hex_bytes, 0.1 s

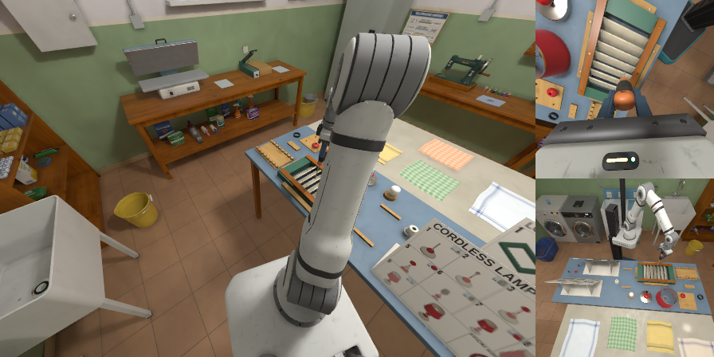R 234 490 582, 0 100 0, -46 0 -89, 31. Base. Camera 772, 0 75 66, 100 0 0

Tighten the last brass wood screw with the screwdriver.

7A98557F27FE80155EFDB800800800
